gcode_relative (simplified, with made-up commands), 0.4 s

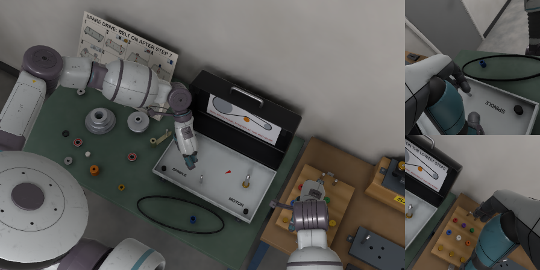R 520 -473 1115, 0 0 -100, 100 0 0, 119, tips 21 -14 152, 30 130 154, 6 130 155. L 581 -33 918, -1 0 -100, 59 81 -1, 27, tips 24 -25 133, 24 -92 135, 9 -54 93. Base. Camera -144 -411 2537, 45 20 -87, 48 -88 5

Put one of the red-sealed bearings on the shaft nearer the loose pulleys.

T2 G91 G1 X-15.9 Y87.5 Z-21.1 A0.0 B0.0 C-4.7 S28.0
